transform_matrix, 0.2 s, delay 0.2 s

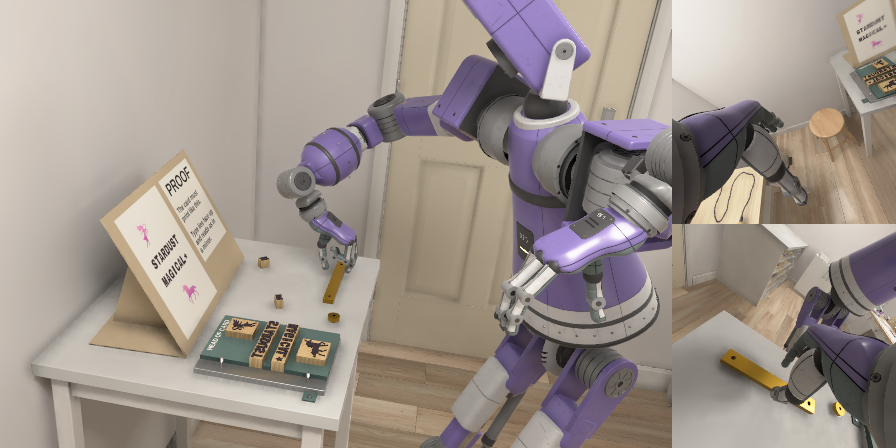R 261 -369 47, 0 0 -100, -88 48 0, 21, tips 15 21 124, 15 72 126, 6 44 74, -10 40 66. L 269 359 363, 0 0 -100, -98 17 0, 96, tips 15 12 123, 21 -106 124, 4 -106 125, -13 -107 122. Base. Camera 746 893 747, -32 -86 -40, -94 32 8
right matrix: -0.479 -0.878 -0.001 0.261 -0.878 0.479 0.001 -0.369 0.000 0.001 -1.000 0.047; gripper: 0.021; thumb: 0.015 0.021 0.124; index: 0.015 0.072 0.126; middle: 0.006 0.044 0.074; ring: -0.010 0.040 0.066
left matrix: -0.174 -0.985 0.002 0.269 -0.985 0.174 0.003 0.359 -0.003 -0.001 -1.000 0.363; gripper: 0.096; thumb: 0.015 0.012 0.123; index: 0.021 -0.106 0.124; middle: 0.004 -0.106 0.125; ring: -0.013 -0.107 0.122
base: 0.000 0.000 0.000

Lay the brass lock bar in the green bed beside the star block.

right matrix: -0.480 -0.877 -0.002 0.262 -0.877 0.480 -0.002 -0.369 0.003 0.001 -1.000 0.023; gripper: 0.015; thumb: 0.016 0.027 0.123; index: 0.016 0.066 0.125; ring: -0.010 0.040 0.065
